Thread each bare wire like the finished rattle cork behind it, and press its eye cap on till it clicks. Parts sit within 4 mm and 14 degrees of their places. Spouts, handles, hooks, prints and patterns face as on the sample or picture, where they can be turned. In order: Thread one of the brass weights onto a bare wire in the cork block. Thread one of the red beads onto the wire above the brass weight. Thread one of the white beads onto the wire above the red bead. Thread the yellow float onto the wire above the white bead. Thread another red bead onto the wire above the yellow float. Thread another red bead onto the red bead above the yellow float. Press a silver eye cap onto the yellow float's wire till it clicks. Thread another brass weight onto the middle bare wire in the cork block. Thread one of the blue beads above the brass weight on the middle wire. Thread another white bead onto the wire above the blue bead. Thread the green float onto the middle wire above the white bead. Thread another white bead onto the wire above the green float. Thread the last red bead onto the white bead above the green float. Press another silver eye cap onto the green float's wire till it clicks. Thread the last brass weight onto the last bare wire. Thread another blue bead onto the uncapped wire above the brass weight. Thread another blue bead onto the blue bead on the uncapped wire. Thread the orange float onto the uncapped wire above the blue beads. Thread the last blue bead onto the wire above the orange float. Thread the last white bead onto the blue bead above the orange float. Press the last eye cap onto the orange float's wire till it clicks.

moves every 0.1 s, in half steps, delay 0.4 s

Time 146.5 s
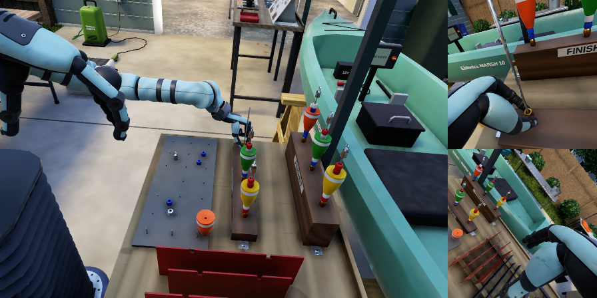C539 R464547311500600500599500514080t513490603i518589604m503590605e408519241 L525647432523587456412500453004t514473605i514451606m506462553e420605445

hold
L496496503t501492498i501508497
Lt500497499i500503499
Lt500501500i500499500
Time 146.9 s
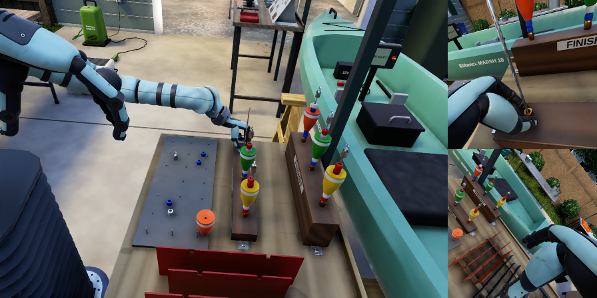C539 R463547311500600500599500514080t513490603i518589604m503590605e408519241 L525649432523587456412500453004t515473605i514451606m506462553e420606444

Lt500501500i500499500
L496496503t500502500i500498500
L495494505t500502500i500498500
L489490508t500505500i500493500m500500501
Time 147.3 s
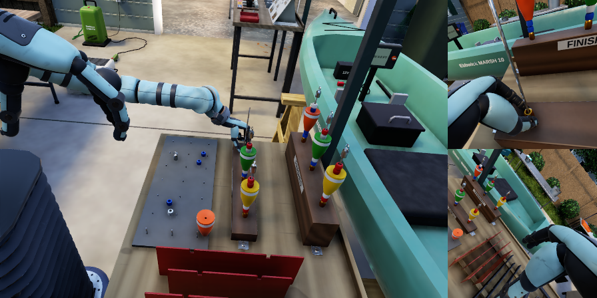C539 R464547311500600500599500514080t513490603i518589604m503590605e408519241 L525649432523587456412500453004t515473605i514451606m506462553e420606444

L481486511t499510500i499489500m500499503
L461484512t499510500i499488500m500502506
L441484508t499507500m500502506
L418486508m500501506
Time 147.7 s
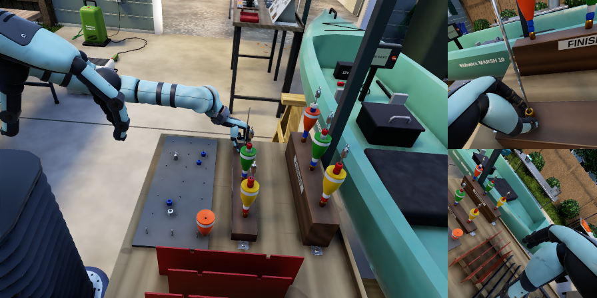C539 R464547311500600500599500514080t513490603i518589604m503590605e408519241 L525649433523587456412500453007t514475605i514449606m506462553e420606444

L402492506
L397498502m499500503
L403502502
L427510500m500500501
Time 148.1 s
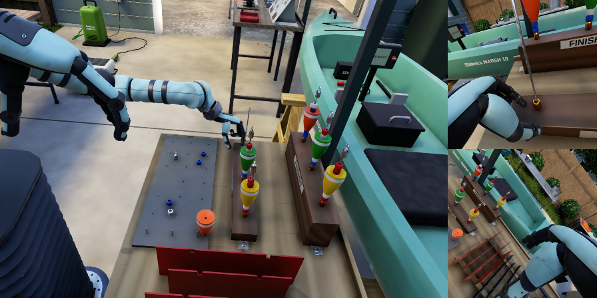C539 R464547311500600500599500514080t513490603i518589604m503590605e408519241 L517647435524587456412500453023t513485605i513437606m506463558e412610451

L453516499
L476512499
hold
hold
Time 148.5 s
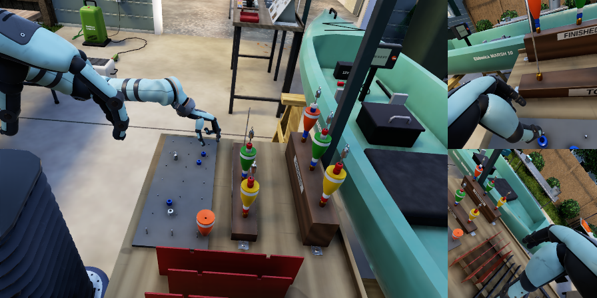C539 R463547311500600500599500514080t513490603i518589604m503590605e408519241 L498646436524587456412501453024t513486605i513435606m505463562e392618461

hold
L507508489t500496499i500505499
L516520482t500494499i500507499
L516522482
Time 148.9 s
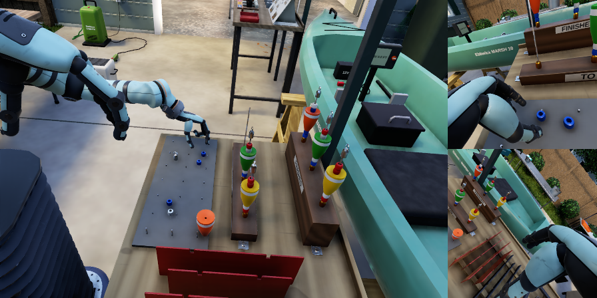C539 R464547311500600500599500514080t513490603i518589604m503590605e408519241 L490649436524587456412500453025t513486605i513435606m505463562e387620463

L510518488t500496500i500504500
L505514493t500497500i500504500
L501506496t500497500i500504500
Lt500497500i500504500
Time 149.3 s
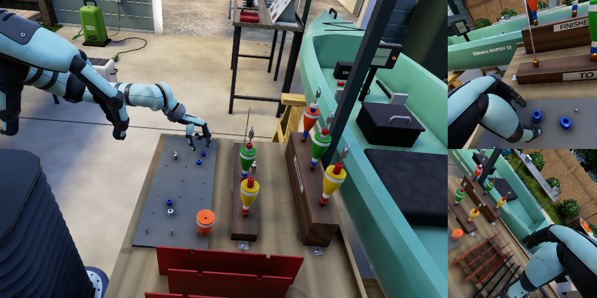C539 R463547311500600500599500514080t513490603i518589604m503590605e408519241 L492652434523587456412500453020t513484604i513439605m505463562e388621461

L498498500t499497500i500504500
Lt499497500i500504500
Lt499496500i500504500
Lt500496500i500504500
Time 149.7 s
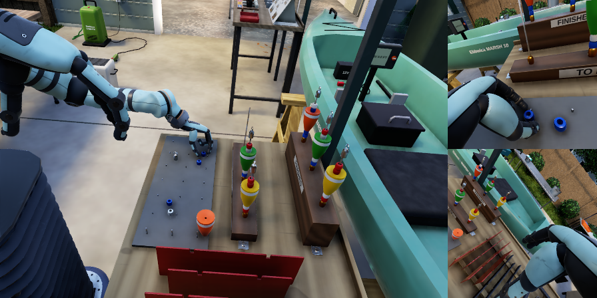C539 R464547311500600500599500514080t513490603i518589604m503590605e408519241 L494655432523587456412500453013t513479604i513444605m506463562e390622458

Lt500496500i500505500
Lt500498499i500503499
Lt501495498i501506497m500500498
Lt501490497i502509496m500500497
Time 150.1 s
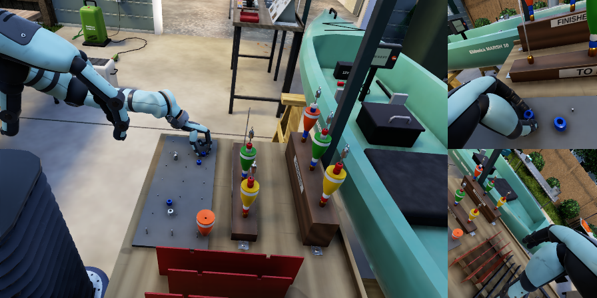C539 R463547311500600500599500514080t513490603i518589604m503590605e408519241 L494656432523587456412500453007t512476604i513449605m506463562e390622458

L498490500
L500480500m500500497
L504464499m500500497
L510446501
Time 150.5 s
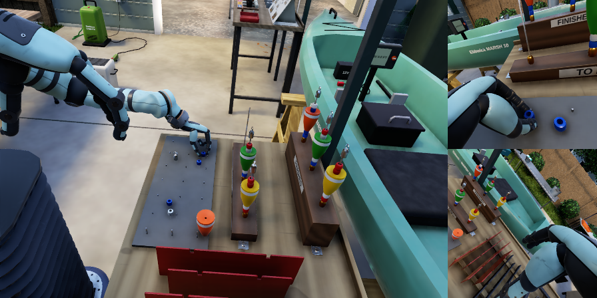C539 R463547311500600500599500514080t513490603i518589604m503590605e408519241 L494655432523587456412500453005t512475604i513451605m506463562e390622458

L523426503m500500497
L535412503
L543408504
L549406505t502491497m500500498
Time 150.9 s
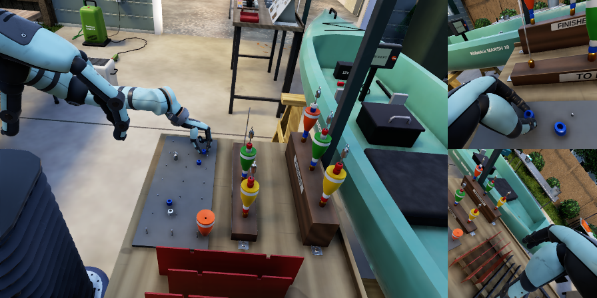C539 R463547311500600500599500514080t513490603i518589604m503590605e408519241 L494652432523587456412500453004t512474604i514451605m506463558e391621459

L553408505
L555410504
L557414506t502491498m500499498
L557420506
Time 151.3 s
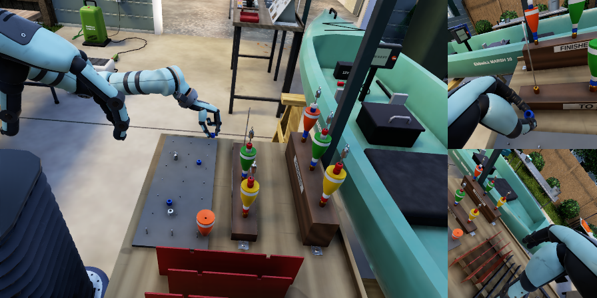C539 R463547311500600500599500514080t513490603i518589604m503590605e408519241 L502634433523587456412500453004t512474604i514451605m506463556e400613460

L549436503
L537456503
L518476501
L504490501
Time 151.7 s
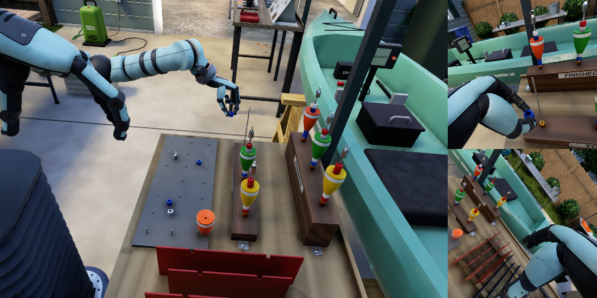C539 R464547311500600500599500514080t513490603i518589604m503590605e408519241 L513617434523587456412500453004t512474604i514451605m506463554e414601458

hold
hold
L505500489
L511504478
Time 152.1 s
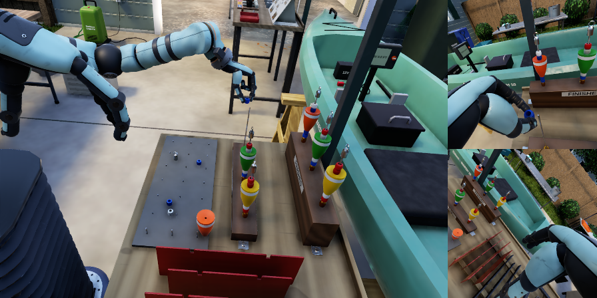C539 R464547311500600500599500514080t513490603i518589604m503590605e408519241 L523605435523587456412499453005t513474604i514451605m506462552e422592453

L508506483
L501506494
L498508500
L496514501
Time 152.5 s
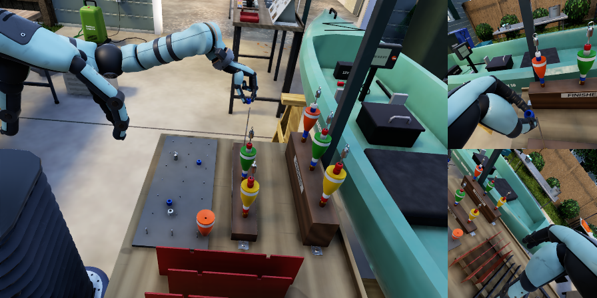C539 R463547311500600500599500514080t513490603i518589604m503590605e408519241 L524605434523587456412500453005t513474604i514451605m506462552e423592452

L496528501
L498542500
L498564500
L498584500
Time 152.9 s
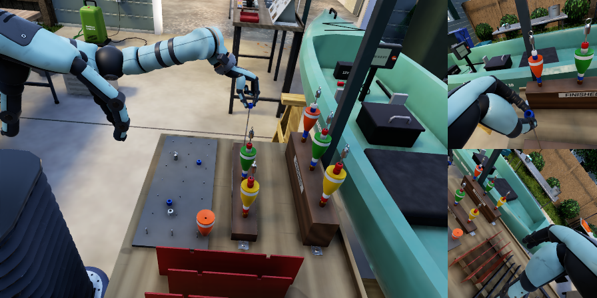C539 R464547311500600500599500514080t513490603i518589604m503590605e408519241 L525608432523587456412500453005t513474604i514451605m506462552e424593451

L498590500
L496590501
L496580501t503491497
L496564499
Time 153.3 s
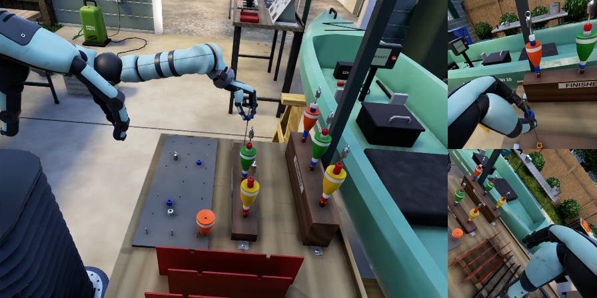C539 R463547311500600500599500514080t513490603i518589604m503590605e408519241 L525621432523587456412500453005t513474604i514451605m506462552e422597450

L496544501
L498524500
L498508500
hold
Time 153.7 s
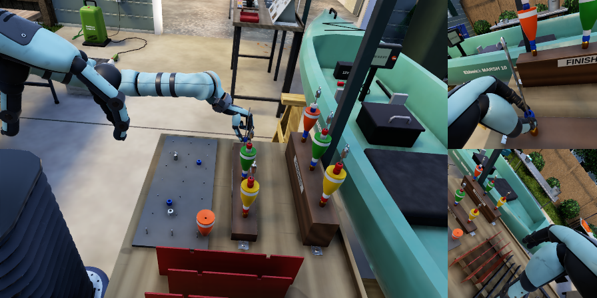C539 R464547311500600500599500514080t513490603i518589604m503590605e408519241 L525640432523587456412500453004t513474604i514451605m506462552e420604446

hold
hold
hold
hold
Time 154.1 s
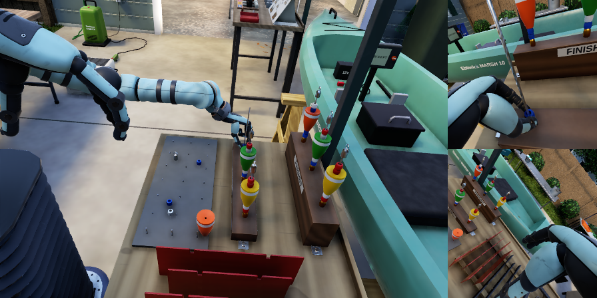C539 R464547311500600500599500514080t513490603i518589604m503590605e408519241 L525645432523587456412500453004t514473604i514451605m506462552e420605444

L498494500
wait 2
Lt500491497
hold
L496496501t500495499i500504499
Lt501500500i500501500
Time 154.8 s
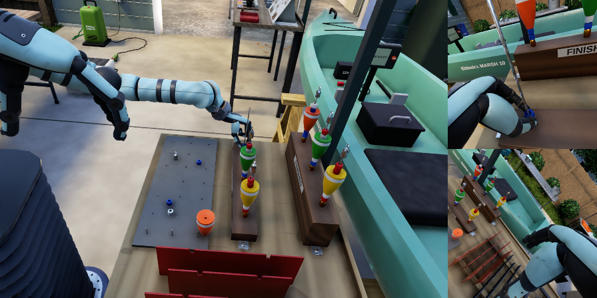C539 R464547311500600500599500514080t513490603i518589604m503590605e408519241 L526645432523587456412500453004t514473604i514451605m506462552e420605444

L496496503t501501500i500499500
Lt501502500i500499500
L496496501t500502500i500498500
L494494503t500503500i500497500
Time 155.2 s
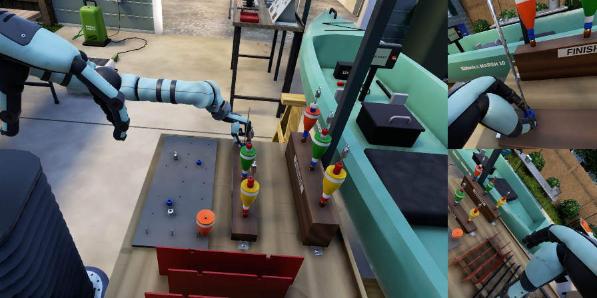C539 R464547311500600500599500514080t513490603i518589604m503590605e408519241 L525645432523587456412500453005t513473604i514451605m506462552e420605445

L491492505t500508500i500490500m500501504
L483488506t499509500i499488500m500502506
L466488503m500501507
L443488496m500500505e453526539
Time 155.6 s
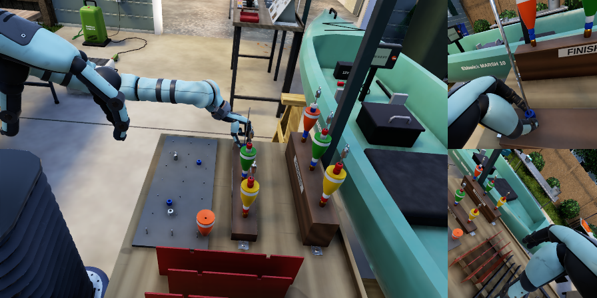C539 R463547311500600500599500514080t513490603i518589604m503590605e408519241 L525645433523587456412500453008t514476604i514449605m506462552e420605445

L421492487m500500504
L404498477i500499500
L393504475
L393512475
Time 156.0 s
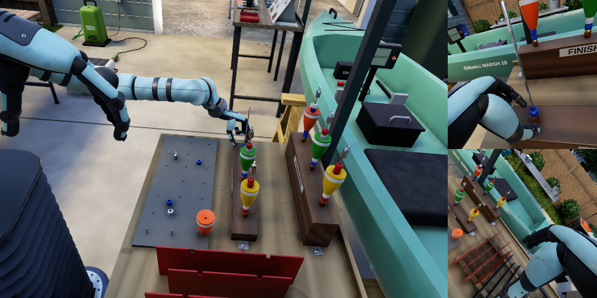C539 R464547311500600500599500514080t513490603i518589604m503590605e408519241 L521643434523587456412500453021t514484604i513438605m506464558e416608448

L412520478
L437526483
L462522489
L485510494
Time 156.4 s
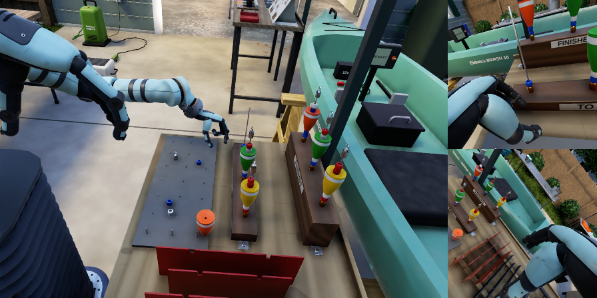C539 R463547311500600500599500514080t513490603i518589604m503590605e408519241 L502643430524587457412501453023t513486604i513436605m506464562e399617457

hold
L498498500
hold
hold
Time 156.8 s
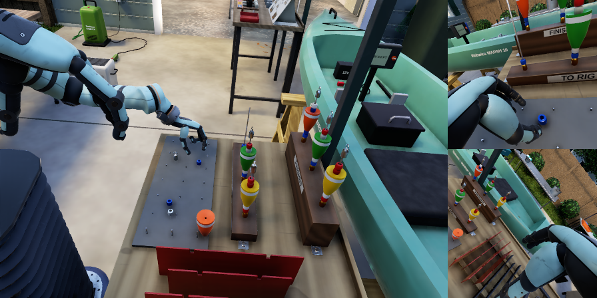C539 R463547311500600500599500514080t513490603i518589604m503590605e408519241 L487648426524587456412500453023t513486604i513436605m506464562e387622459

L509508491t500498500i500502500
L518520481t499495500i500505500
L516522482
L508520489i500504500
L503512495t500497500i500504500
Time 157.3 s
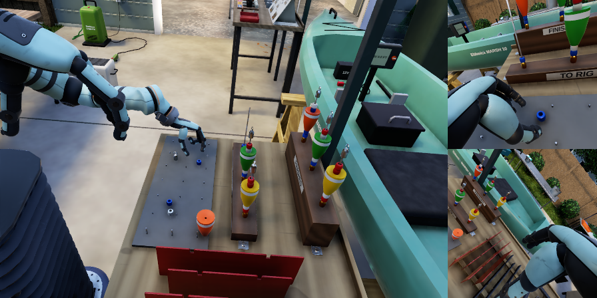C539 R463547311500600500599500514080t513490603i518589604m503590605e408519241 L487649426523587456412500453023t513486604i513436605m506464562e386623459

L501506496t500497500i500504500
L500502498i500504500
Lt500497500i500504500
Lt500497500i500504500
